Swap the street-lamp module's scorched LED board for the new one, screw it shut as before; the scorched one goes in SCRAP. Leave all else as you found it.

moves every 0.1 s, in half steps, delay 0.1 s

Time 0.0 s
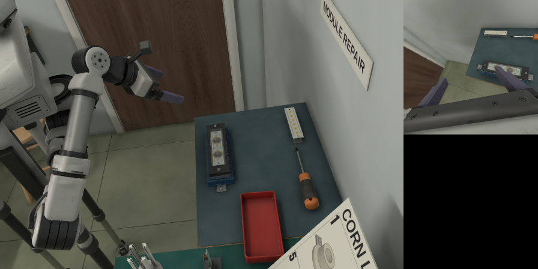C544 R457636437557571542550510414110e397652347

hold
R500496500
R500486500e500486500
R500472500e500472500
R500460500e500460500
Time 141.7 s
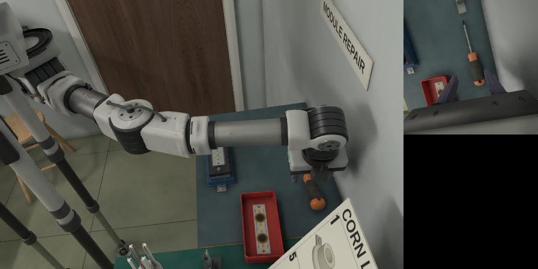C544 R538668378500596528600500500059e448615378

hold
R500500500
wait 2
R509526495500496500500
R517552491500492500500
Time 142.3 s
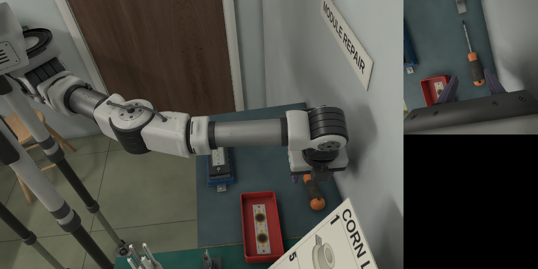C544 R538670377500596528600500501059e450616380

R515564494
R508558496499496502495
R502544497
R503532500
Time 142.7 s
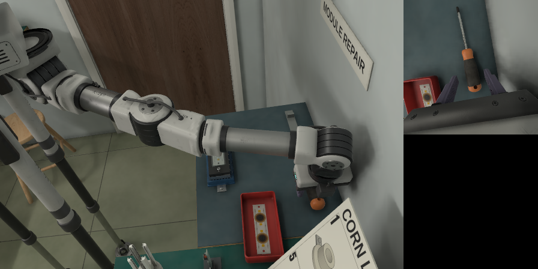C544 R540681377498596528600501505059e455621388

R503522500
R502514501
R500506500500500500496
hold
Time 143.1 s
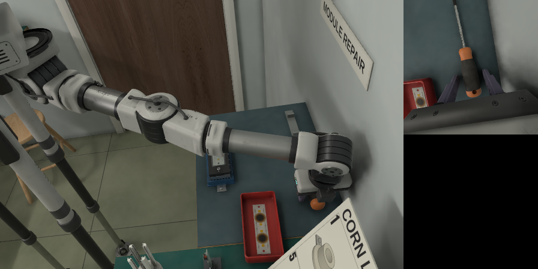C544 R541685377498596528600500505050e457624392

hold
R502500501500500500495
hold
R500500500500500500495
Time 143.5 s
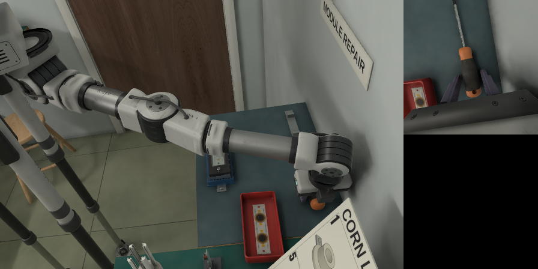C544 R541686377498596528600500505045e458624393

hold
R500500500500500500495
hold
R500500500500500500495
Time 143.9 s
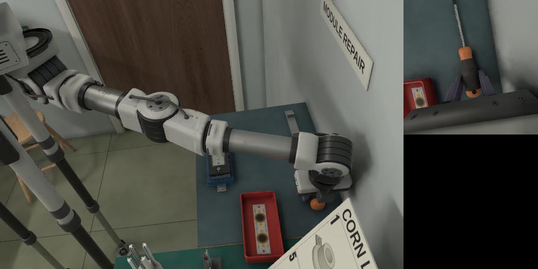C544 R541686377498596528600500505035e458624393

hold
R500500500500500500495
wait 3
R496468499
R493436499
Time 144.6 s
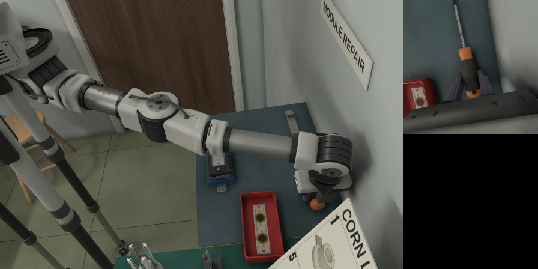C544 R541684377498596528600501505033e456623390

R491408498500500497500
R493402505498500496500
R484420510492498494500
R475448519489494491500
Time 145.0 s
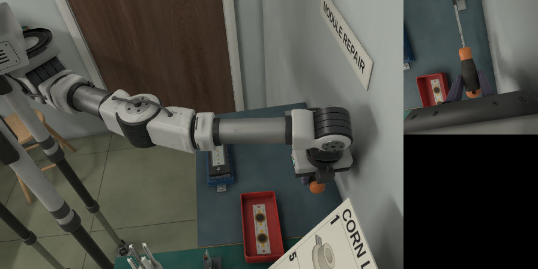C544 R538665378501597524600498506033e449613379

R470462519486494489500
R463462524483494486500
R451460533477490484500
R438460540472488481500
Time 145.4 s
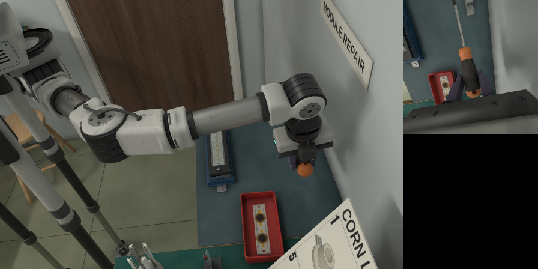C544 R532658382508599513599490510033e438609368

R431458545468486480500
R427456547465484480500e429448467
R426454549463484479500e439444480
R424454547460486479500e446436491
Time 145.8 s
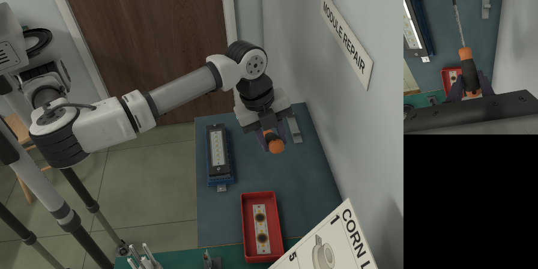C544 R517649391524596489595479524033e422598359

R425454543450484479500e459434501
R431460532440482476500e478456505
R450476509426480475500e502488504
R469488488415480472500e524482519
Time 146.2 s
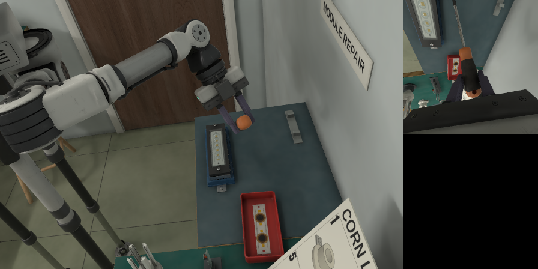C544 R500640398546575452585478548033e413586358

R484498475411484474500e545486527
R488504473416488477500e557492535
R494520482438494485500e558496533
R497532490463496492500e549504528
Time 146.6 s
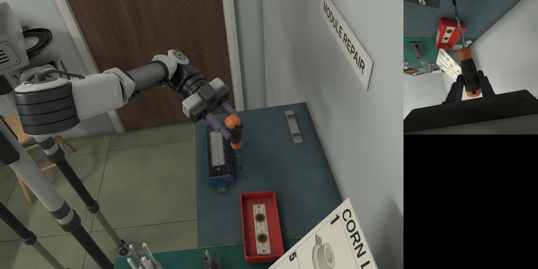C544 R497642393561529426577497563033e424584364

R499534494e532514518
R500528497e515518504
R500516497500502500500e507512501
hold
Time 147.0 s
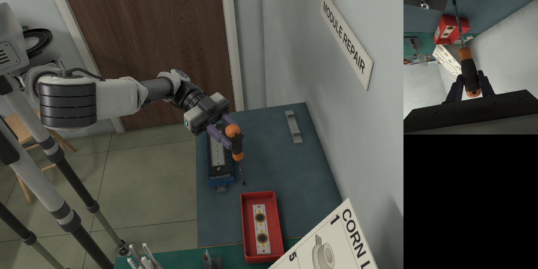C544 R497647392562522425577500563033e428586366

hold
R501506498502500504500
R501508498507500508500
R500510500514500514500
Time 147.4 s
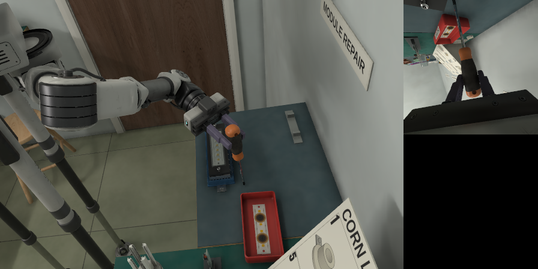C544 R498647392561524425577500563033e428586366

R500512500524500519500
R500512500530500523500
R500512500531500525500
R500512500531498525500
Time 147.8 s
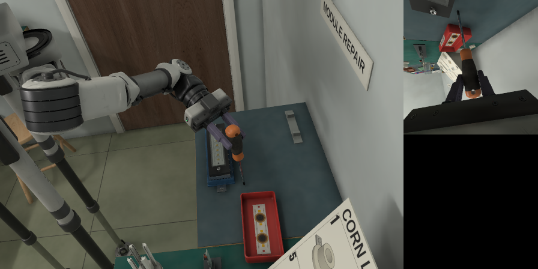C544 R497648392556546431578500563033e421584362

R500512500531498525505e461510475
R499510502533500526500e468532472
R499510502532500528505e474550469
R499510502532500528500e480542477
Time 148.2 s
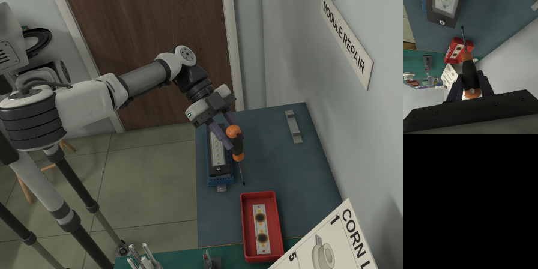C544 R497648392548566442578499563032e415586358

R499510502530500526500e484524485
R499510502530500526500e489520489
R498510503532500528500
R496510502532500528500
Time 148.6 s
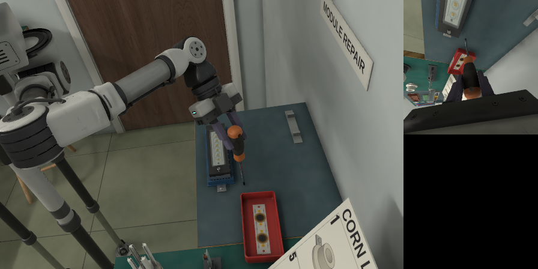C544 R497649392533586460578500563032e411594354

R496510502533498526500e497508498
R496510502533498526500e503510500
R498510503532500528500e508518499
R498510503530500526500
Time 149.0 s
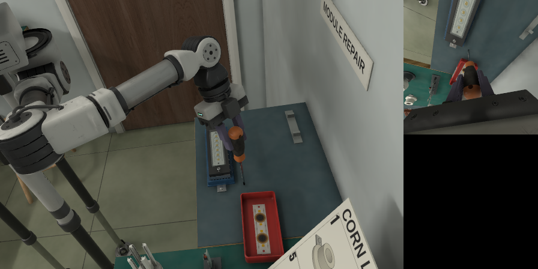C544 R497649393519596478577499564032e411595354

R498510503527500524500
R498510503521500519500
R498510503513500513500
hold
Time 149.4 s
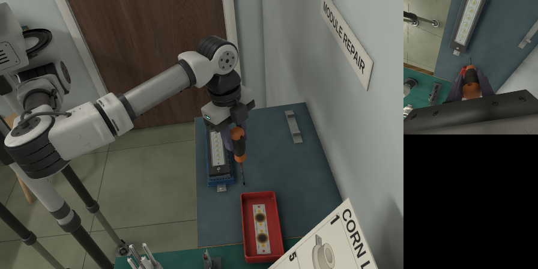C544 R497649393507600493577500563032e413598354

hold
R499478502502496504490
R500444500502490504500
R500412500502480501500
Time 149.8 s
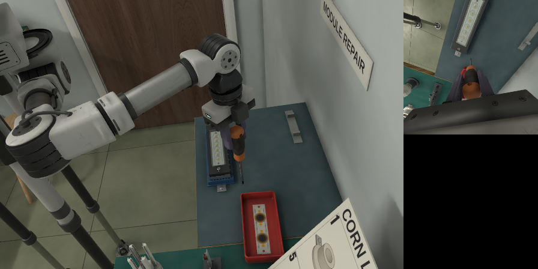C544 R497644393504600494575501566032e414596355

R492408501502466501500
R473438509503436505500
R456474517504412508500e476494491
R452496519502412507500e469490491
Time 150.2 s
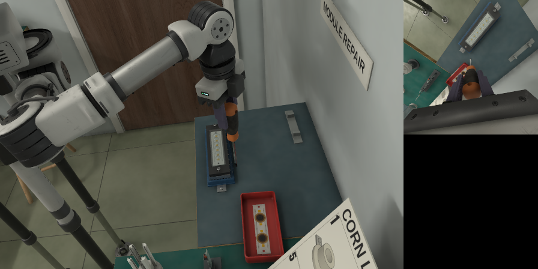C544 R491631395503600498540501592031e411592355

R459504516503426505500e476498491
R473512512505446504500
R488518506503464502500
R496518502502478501500
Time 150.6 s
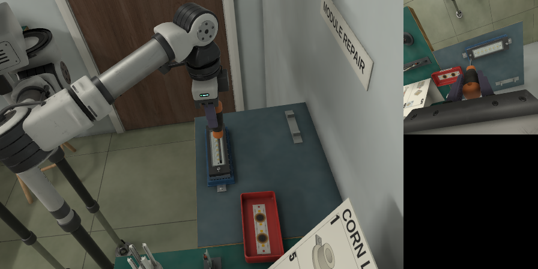C544 R485633397500600500498500600031e407594353

R499514502500488500500
R500508500
hold
hold
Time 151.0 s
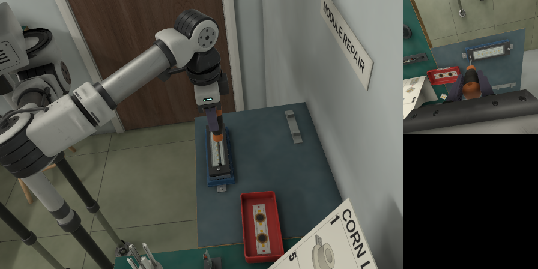C544 R485635397500600500493500600031e407595353

R500500500
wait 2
R494502501
R490506500
R491504498
hold
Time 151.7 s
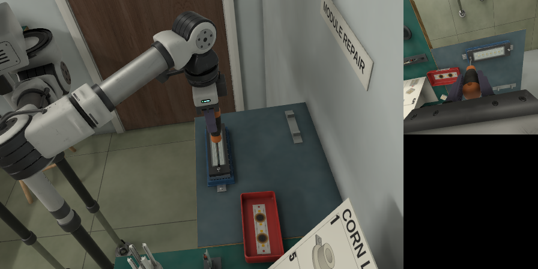C544 R484636397500600500493500600031e407596352

hold
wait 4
R500500503
R500502503
R500506500
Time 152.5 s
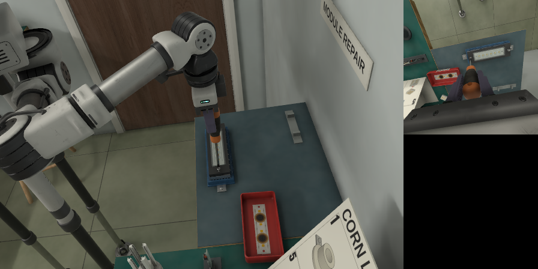C544 R483636397500600500493500600031e406596352

R500510500
R500510500
R500510500
hold
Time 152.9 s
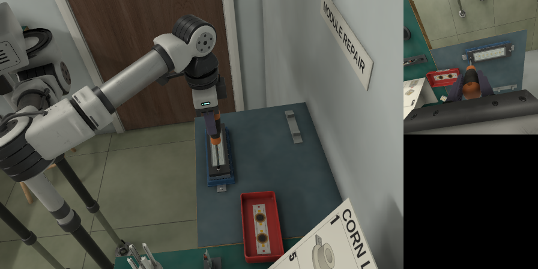C544 R483637397500600500493500600031e406596352

hold
hold
R500506500500506500500
R500506500500546500500
R498506499500588500500
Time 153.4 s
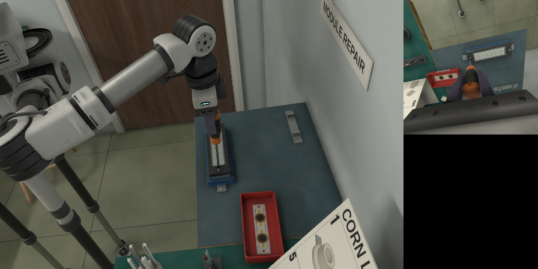C544 R483637397500600500507500600031e406595352

R497506498500608500500
R497506498502612501500e488468506
R497506498502614501500
R497506498500614503500
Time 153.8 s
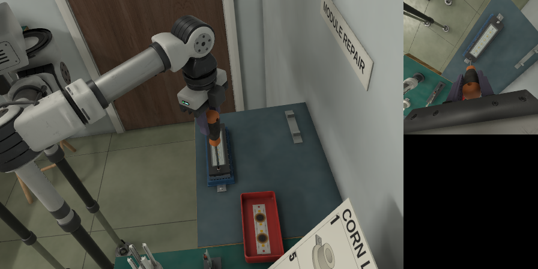C544 R483637397501600500577499564031e403589353

R497506500500614503500
R497506500499614502500e498492503
R496506502499614502500
R497506500500614503500e500506497
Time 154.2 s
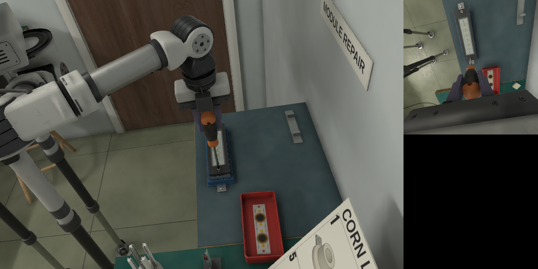C544 R483637397501600500600499497031e402585354

R497506500502614501500
R496504502500612503500e498500499
R496504502500612503500e501504498
R498504503500612503500e500500500
